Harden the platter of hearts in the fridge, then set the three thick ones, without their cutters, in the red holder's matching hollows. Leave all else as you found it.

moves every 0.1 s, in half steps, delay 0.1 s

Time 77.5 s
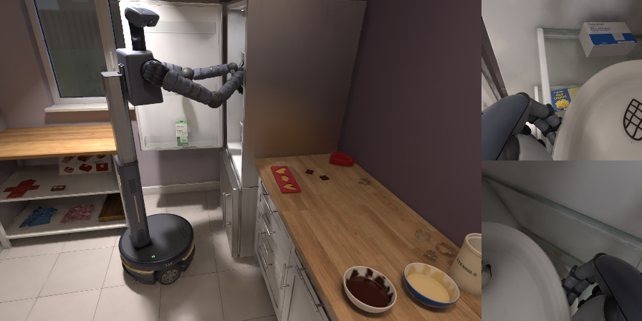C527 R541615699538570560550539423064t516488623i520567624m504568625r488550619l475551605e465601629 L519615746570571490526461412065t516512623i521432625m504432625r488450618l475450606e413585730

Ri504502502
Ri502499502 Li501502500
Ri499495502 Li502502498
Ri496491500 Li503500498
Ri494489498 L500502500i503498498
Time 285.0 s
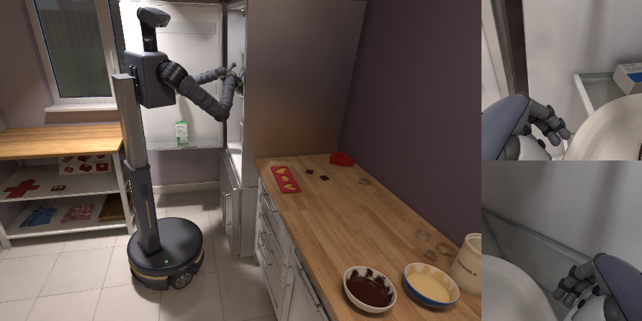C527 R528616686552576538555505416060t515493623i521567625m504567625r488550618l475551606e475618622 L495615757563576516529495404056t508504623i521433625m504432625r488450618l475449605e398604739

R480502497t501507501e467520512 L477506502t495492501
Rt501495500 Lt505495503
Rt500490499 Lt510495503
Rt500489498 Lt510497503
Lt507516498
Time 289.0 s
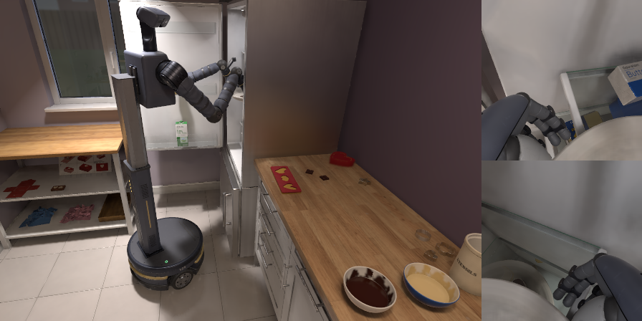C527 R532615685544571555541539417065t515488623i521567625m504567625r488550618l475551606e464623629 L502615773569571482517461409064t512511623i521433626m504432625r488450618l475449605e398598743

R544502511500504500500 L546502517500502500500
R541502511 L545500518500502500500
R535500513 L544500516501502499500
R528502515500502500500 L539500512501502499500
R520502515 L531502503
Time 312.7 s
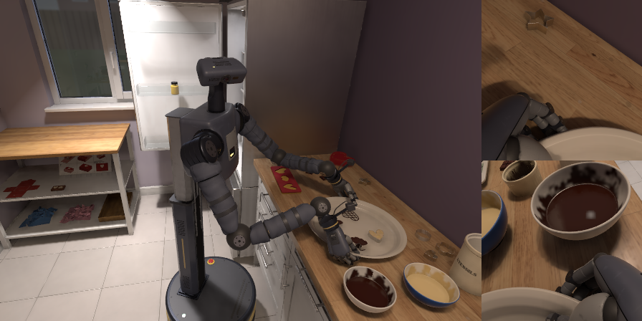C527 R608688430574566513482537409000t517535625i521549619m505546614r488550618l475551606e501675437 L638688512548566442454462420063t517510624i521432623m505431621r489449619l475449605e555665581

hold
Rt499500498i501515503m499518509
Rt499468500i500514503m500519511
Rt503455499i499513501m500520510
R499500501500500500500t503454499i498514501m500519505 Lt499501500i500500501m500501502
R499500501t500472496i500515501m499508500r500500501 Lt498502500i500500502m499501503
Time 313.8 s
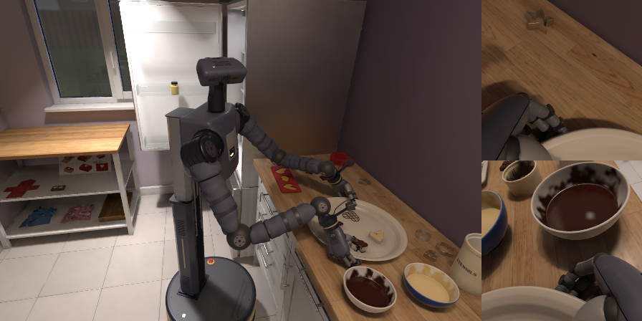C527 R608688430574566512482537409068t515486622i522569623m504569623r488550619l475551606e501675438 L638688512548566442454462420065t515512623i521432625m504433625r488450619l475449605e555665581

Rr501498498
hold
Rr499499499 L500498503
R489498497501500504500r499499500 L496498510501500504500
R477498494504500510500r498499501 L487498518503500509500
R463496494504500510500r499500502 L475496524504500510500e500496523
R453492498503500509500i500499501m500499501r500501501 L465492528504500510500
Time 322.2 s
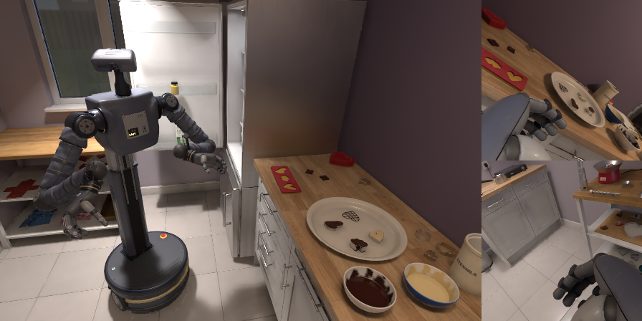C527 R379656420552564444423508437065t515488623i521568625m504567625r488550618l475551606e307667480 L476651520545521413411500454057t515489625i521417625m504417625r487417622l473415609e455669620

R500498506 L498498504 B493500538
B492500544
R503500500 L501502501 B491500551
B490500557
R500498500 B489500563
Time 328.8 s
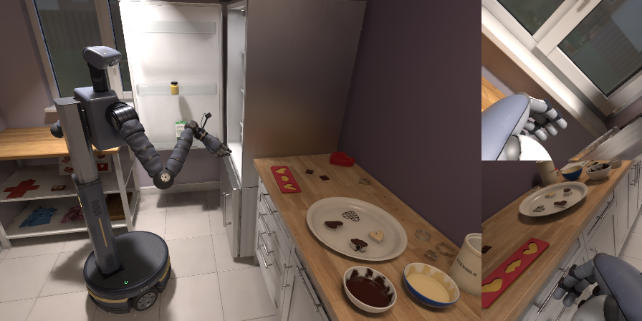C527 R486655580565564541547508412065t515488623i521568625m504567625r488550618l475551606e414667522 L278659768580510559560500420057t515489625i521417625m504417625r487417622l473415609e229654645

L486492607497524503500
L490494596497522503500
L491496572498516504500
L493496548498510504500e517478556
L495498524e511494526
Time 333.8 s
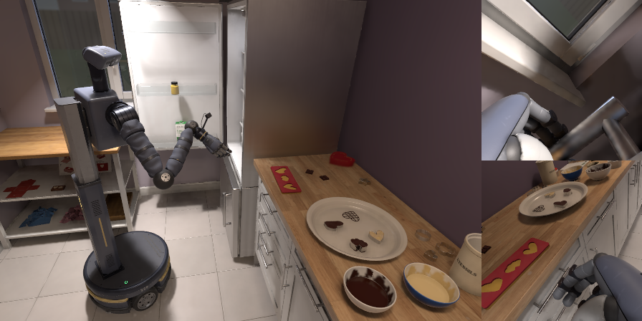C527 R486656580565564541546508412065t515488623i521568625m504567625r488550618l475551606e414667522 L307672802597514519519500402010t515471625i521445625m504449626r487447622l472444610e247644695

Lt500488497i500504498m500503498r500501500l500502499
Lt503467487i499513493m501508495r501504499l501503499
Lt507452473i498521487m501513492r501506497l501502499
L496500493t508451468i498521487m501512493r501508496l501505499
L492498480t507455471r501508496l502507498
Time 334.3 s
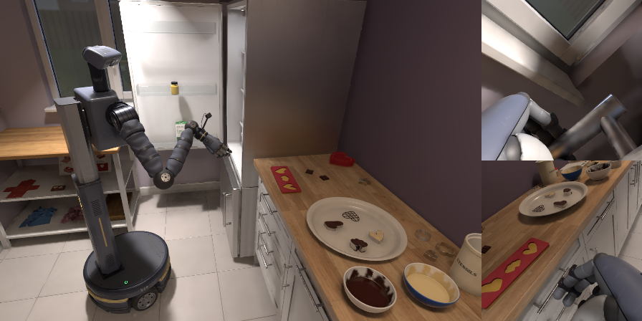C527 R486656580565564541546508412065t515488623i521568625m504567625r488550618l475551606e414667522 L307672801597514519519501402000t516464623i521453622m505454623r488448622l472442610e247645695

L491498467t507458473m500509495
R496498498 L491500459i498521488l503510497
L495500455
R497498500 L498500446
L504502435
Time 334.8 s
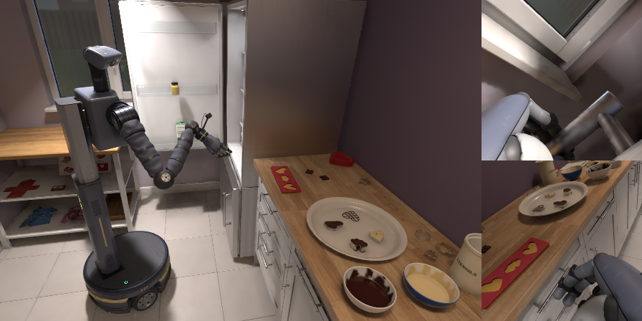C527 R486656580565564540546508412065t515488623i521568625m504567625r488550618l475551606e414667522 L308672793597514519519502402000t515462622i521452622m505456622r487449621l471441610e242646688

L509502422
R497498494 L516502413
L520502403t507459474m500509494l504510497
L526502397i498522487
L532502397496502498500
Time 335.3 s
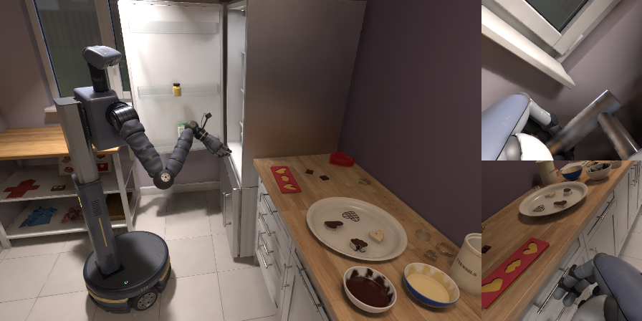C527 R486656580565564541547508412065t515488623i521568625m504567625r488550618l475551606e414667522 L313672770597515520520502402000t516461621i521452622m505457622r487450621l472441610e232652667

L536502402
L540504403496504498500t506460475r501505498
L544504405
L547504405i498523487l502510496
L549504406496504498500m500509495
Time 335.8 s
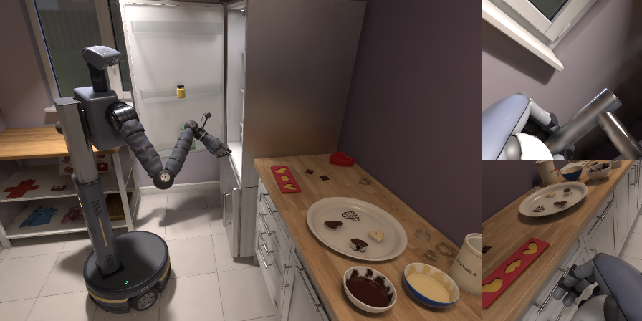C527 R486655580565564541547508412065t515488623i521568625m504567625r488550618l475551606e414667522 L321672747597514519519502402000t516460621i521452623m505457621r488451620l473441610e231656652

L551504406i498524486
L553504408
L553502411497502500500t506460475i498524485r500501500e518520441
L557502412497504500500e521518447
L558504414i498524485e528518445
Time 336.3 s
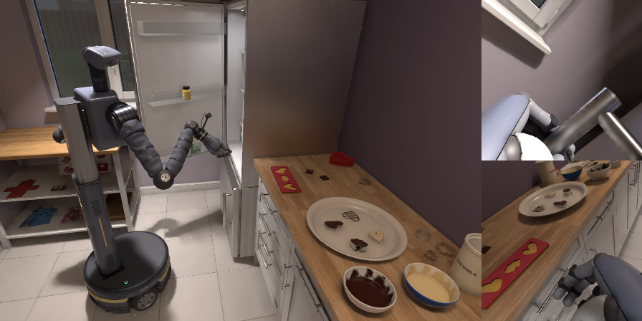C527 R486656580565564540546508412065t515488623i521568625m504567625r488550618l475551606e414668522 L334672722597514517517501401000t515459621i521452623m505458622r488453619l472442609e236663633

L560502415i498525485m501509495r500502500
L563502418497502500500
L565504418496504498500
L567504419496506498500i497527483r501503499
L568504421497508500500t507460475i497528483m501508495
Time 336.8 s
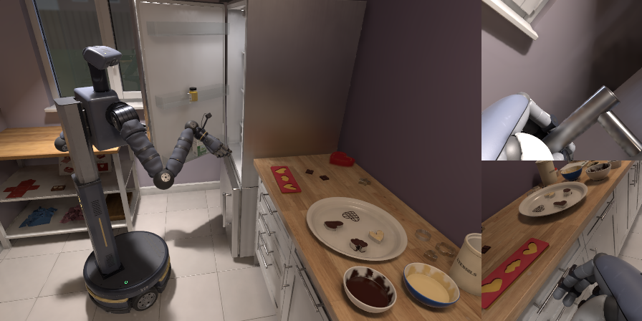C527 R486656580565564540546508412065t515488623i521568625m504567625r488550618l475551606e414667522 L351672700598514515515501401000t515458621i521451624m505459622r488454620l472442609e247669617

L570502422497512500500
L555502439497512500500r500501499e519510493
L525502465497508500500i496530482
Lr500501500
Li496530481
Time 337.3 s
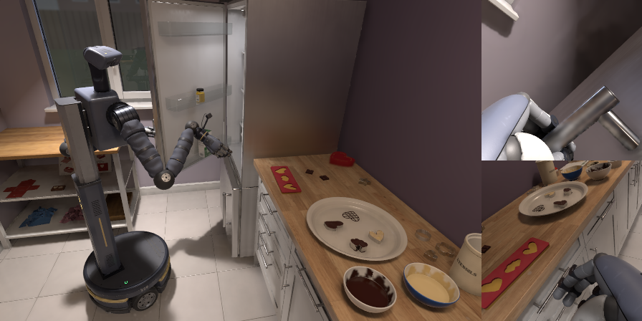C527 R486656580565564540546508412065t515488623i521568625m504567625r488550618l475551606e414668522 L367672684599514508508501400000t516458622i521451625m505460622r488455620l472443609e256672611

hold
R497498497 Li496531480e489496505
Le481496518
Le474496533
Le469494543
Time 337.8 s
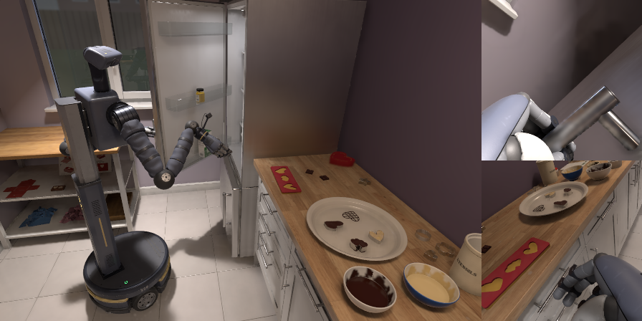C527 R486656580565564540546508412065t515488623i521568625m504567625r488550618l475551606e414668522 L367672685599514507507501400000t516458622i521451625m505460622r488454621l472443609e253673616

Le468494553
L493504493e466492563
Lt506461475e464488576
Le467486587
Li496531480e471482597
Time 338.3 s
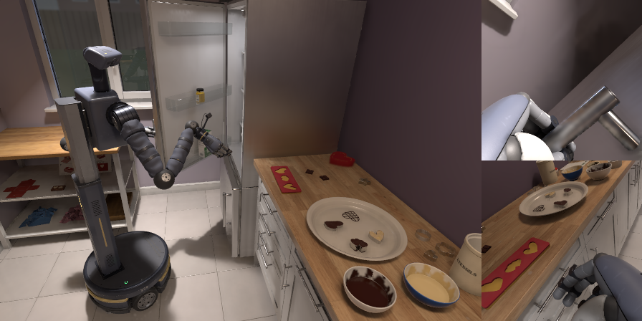C527 R486656580565564541546508412065t515488623i521568625m504567625r488550618l475551606e414667522 L367672685599514507507501400000t516458622i521451625m505460622r488454620l472443609e246672630

L493502493r500501500e478478604
Le485474609
Le495472610
Le503470608
Lt507461476e509470596
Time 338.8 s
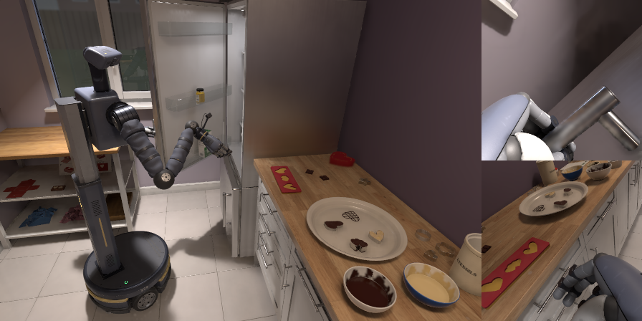C527 R486656580565564540546508412065t515488623i521568625m504567625r488550618l475551606e414667522 L367672685599514508507501400000t515458622i521451625m505460622r488454621l472443609e243667658

Li496532479
hold
hold
L526504467497508500500l503508497e524522493
L559504438497514500500e551550481
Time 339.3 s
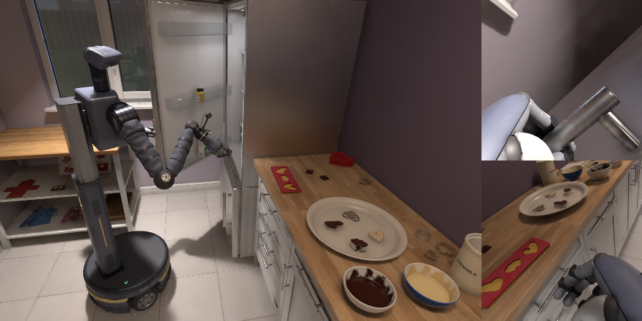C527 R486656580565564540546508412065t515488623i521568625m504567625r488550618l475551606e414668522 L367672685599514507507501400000t515458622i521451625m505460622r488454621l472443609e244663670

L581502422499518501500i496533478e568564473
L585502424499516501500l502507498e574558473
L584502428499516501500e578550478
L582502432499518501500e580544482
L583504437499518501500m501508494r501505497l501506498e582540485
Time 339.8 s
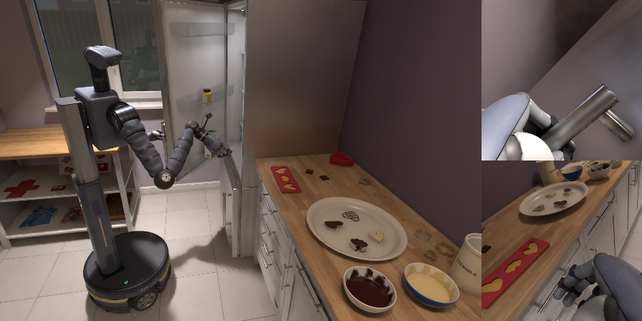C527 R486656580565564540546508412065t515488623i521568625m504567625r488550618l475551606e414667522 L387672669599514494494501400000t515456622i521451625m505460622r488455621l473444609e262677666

L586502437499518501500e585532488
L589502440499518501500i495534477r501503498e588526491
L593502441499518501500r500501500l501506498e591520491
L594502445499518501500e593514493
L593502450499518501500i495534477e593506496
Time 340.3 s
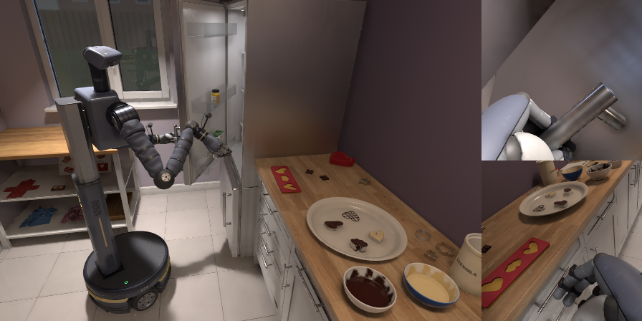C527 R486656580565564540546508412065t515488623i521568625m504567625r488550618l475551606e414668522 L411672656597514479479501402000t515455622i522451625m505459622r489458619l473446608e285685663

L594502454499516501500i495534477e593500499
L597502457499516501500
L600502460500518503500t508464477r501502499l500504499
L601502464500518503500e595482501
L603502468499516501500t509458468i496528483l500500501e595476501
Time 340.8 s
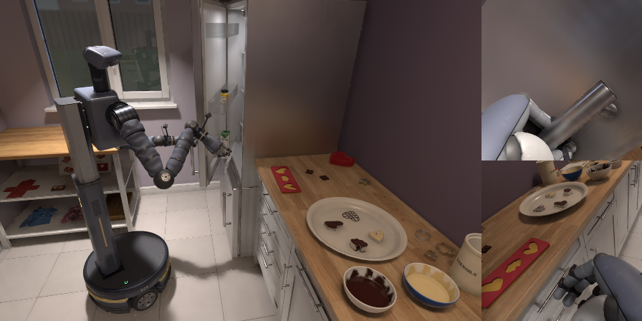C527 R486656580565564540546508412065t515488623i521568625m504567625r488550618l475551606e414667522 L439672646591514462462500408000t515455622i522452625m505459622r489459619l472448608e315683664

L601502472499516501500l501501501e593470499
L601502478500516500500t509458469e592464498
L595500484500514500500e588456505
L560500490500508503500l501503499
L521500496
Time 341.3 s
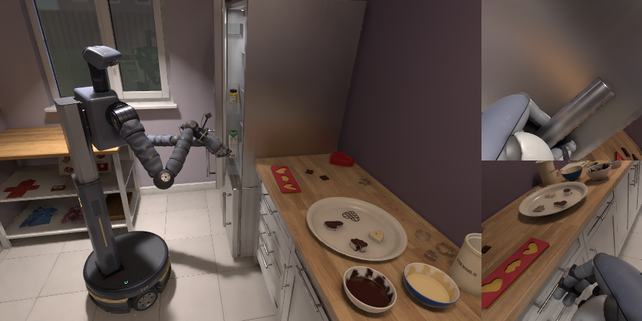C527 R486656580565564540546508412065t515488623i521568625m504567625r488550618l475551606e414667522 L465672640585513449449500414000t515453621i522451625m504458622r489460618l473447609e336674665

hold
L496496498500500500500t508461469i496529483
Li496528483
Lt507462469i497528484
Li497527484m500509495
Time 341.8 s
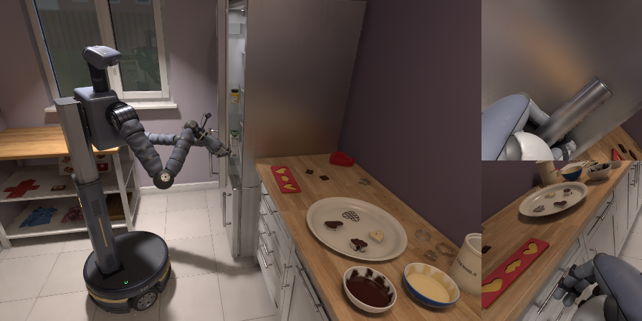C527 R486655580565564540546508412065t515488623i521568625m504567625r488550618l475551606e414667522 L465672640584514448448500415000t515453621i522451625m504458622r489460618l472448609e336674666

Lt507463468i498527484
L500500500t506465470i498526485
L517500500500500500500t504470476i499522488m499506496r499499500l501501500e518486505
L542502501499504501500t502476482i500517492m499504498r499498501e544466514
L564502500500508503500t500483488i502511496m497497501r499493502l501500500e563450514
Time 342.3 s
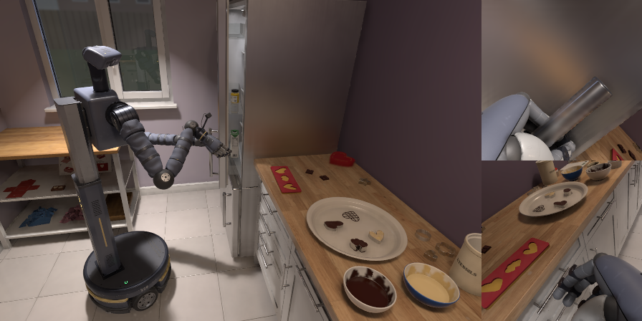C527 R486655580565564541546508412065t515488623i521568625m504567625r488550618l475551606e414667522 L466672640584513448447501415000t516455620i520450625m505459622r489460618l472448609e337673666

L571504501500508503500t498489492i504506498m496494503r499493502e568444507
L561502503501508501500t497497497i504501500m496491505r499493502l500499500e558450500
L544502505501506501500t497509502i499494502m497491505e544458497
L528500506t498512504i499494502r500497501e531472492
L518498502500502500500t498510503i499499500m499501501r500499500e520484489
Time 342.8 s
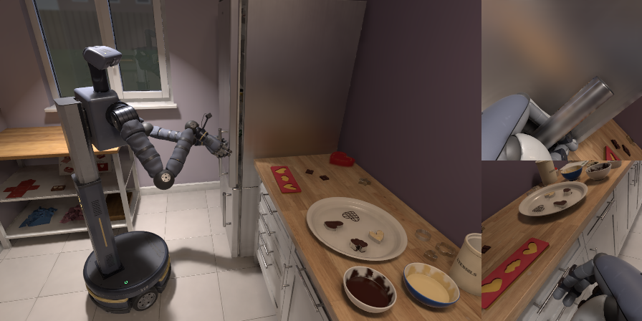C527 R486656580565564540546508412065t515488623i521568625m504567625r488550618l475551606e414667522 L483672640580514442441500419000t513457618i525446627m502451626r487451621l472445610e354659666

L503500494t502483493i497517495m501508497r501503499
Lt506463479i496526488m502514493r501505498l500503499
Lt508458472i495527485m501514491r501506497l501504499
Lt505471480i496521488m500512492l501503499
L499498499500500500500t505470478i497528483m497513491
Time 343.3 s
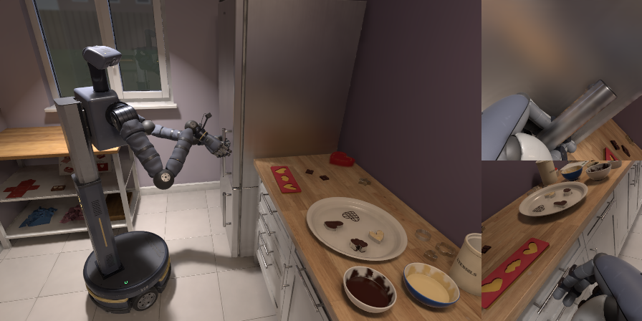C527 R486656580565564541546508412065t515488623i521568625m504567625r488550618l475551606e414667522 L485672640579514441440500420000t516449616i522450625m507454625r488454619l472446609e355658665

Lt505469478i496529483r500501500
L497498500i496530482m498513492
Lt505469479i496529483
Lm499514491r500501500
L499500501500500500500l502503499
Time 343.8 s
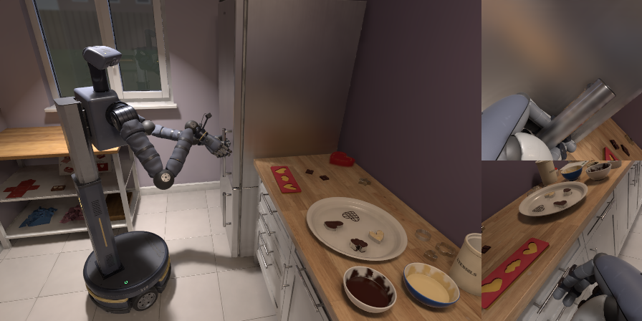C527 R486656580565564541546508412065t515488623i521568625m504567625r488550618l475551606e414667522 L485672640579514441440501420000t515447616i522451625m505453625r489457618l472446609e355658665

hold
Lt506471477m500515491r500501500
Lt505472477i497528484l501503499
Lt502481485i499518492m500510495l501502500
Lt498497495i502502500m498502500l500501500
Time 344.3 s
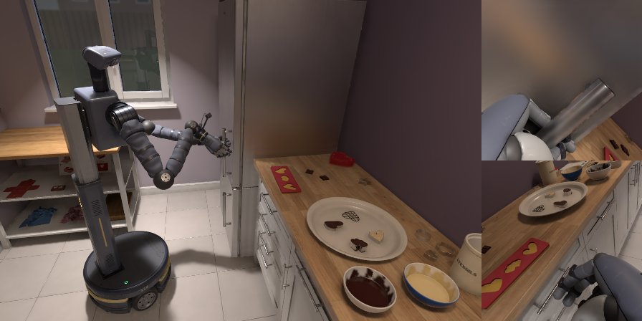C527 R486656580565564541546508412065t515488623i521568625m504567625r488550618l475551606e414667522 L485672640579514440440501420000t514446616i522451625m505453626r488458619l472446609e355658665

Lt497504497i503497501m498498501r500498500l500499500
L497500500t496504497i504498500m498496502r500496500l500497500
Lt497505498i502493502m499494502r500495500l500496500
Lt497508500i502492501m499491501r499492501l500493500
Lt497522505i500481502m498480502r499484502l500490500
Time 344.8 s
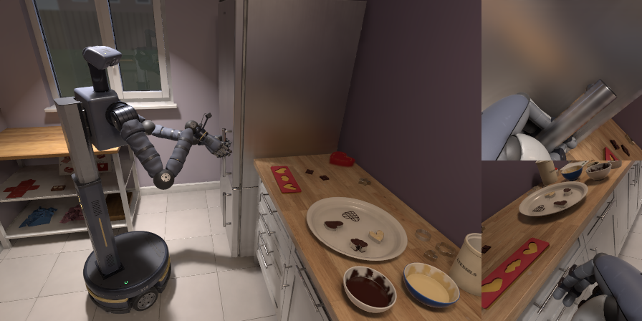C527 R486656580565564541546508412065t515488623i521568625m504567625r488550618l475551606e414667522 L485672640579514440440501420000t514451613i525446627m503452627r488455618l472444609e355658665

Lt500528507i498474498m500478501r499474503l500480500
Lt502524506i496470496m500477500r500479502l500482500
Lt502515504i499479496m500487499r500487501l500487500
Lt502507503i497481496m501487498r500491500l501494500
Li497484497m501488498l501498500
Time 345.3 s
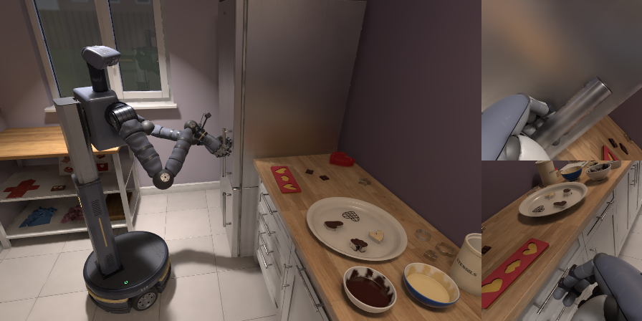C527 R485655579566564541546508412065t515488623i521568625m504567625r488550618l475551606e414667522 L484672639579514440439501420040t513482621i522425624m502429626r488428621l472422609e355659665

L504500513m502487499
L490498521499494501500t501500501m502487500
L475496529499492501500i498489501m502488500
L461494535499494501500m502493500e465506556
L446492536500492500500t501499501i500504502m500503501e452514554
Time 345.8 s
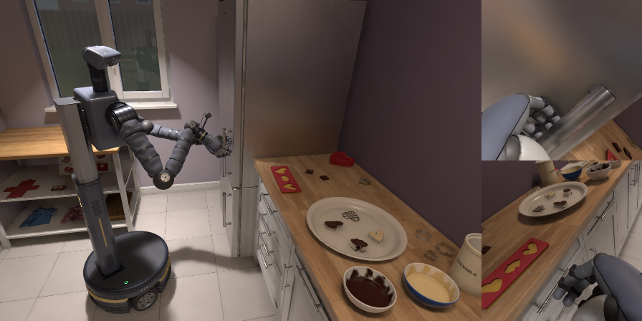C527 R486656580565564541546508412065t515488623i521568625m504567625r488550618l475551606e414667522 L481672642581514443443500418056t514485623i519411622m505416624r487422621l473420609e352659669

L437484535500488500500i501511502m499507501e443528538
L440476530500484500500i501512502m499507501e443538513
L452462516500474500500i502508502e459538489
L462452503501466499500e481528474
L468448495501466499500e496520470
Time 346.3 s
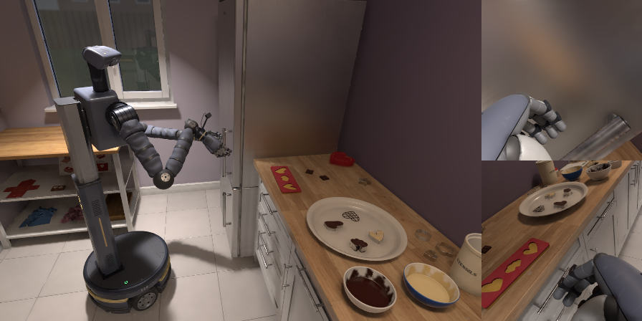C527 R486655580565564541547508412065t515488623i521568625m504567625r488550618l475551606e414667522 L467666651588515455455500411048t515484624i519421625m504422625r487422621l473420609e339666677

L472452494499470499500e503514469
L479464495499476499500e508508473
L487476498500484500500
hold
hold
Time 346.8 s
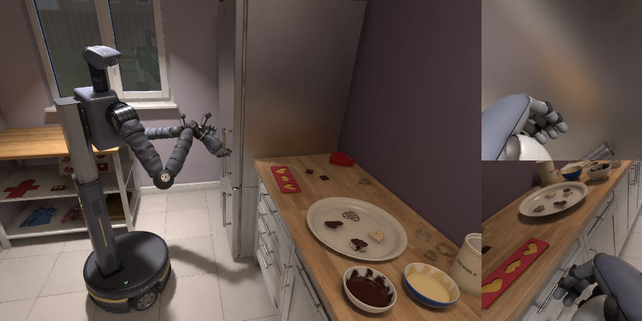C527 R486655580565564541546508412065t515488623i521568625m504567625r488550618l475551606e414667522 L461656651596515478477500403047t515484624i521422626m504422625r487422621l473420609e340670670

L500500500
hold
B499500499
B495500493
B489500483
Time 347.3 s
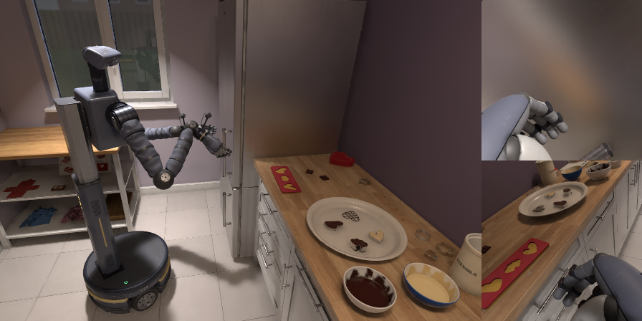C527 R486656579565564540546508412065t515488623i521568625m504567625r488550618l475551606e414667522 L460656650596515478478500402047t515484624i521422626m504422625r487422621l473420609e340670670

B482500472
R496498493 L496496493 B476501462
R496498493 B469501452
L497498494 B463502444
R497498497 B458502437
